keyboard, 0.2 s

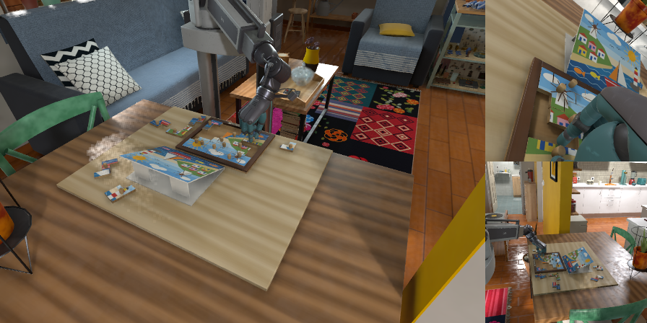R 37 552 823, 0 100 1, -77 1 -64, 0, tips 15 37 122, 19 63 123, 6 36 87, -9 31 78, -19 32 70. Base. Camera 596, 0 63 78, 100 0 0

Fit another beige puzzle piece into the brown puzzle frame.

> z5 thumb 0 -7 0 index -1 4 1
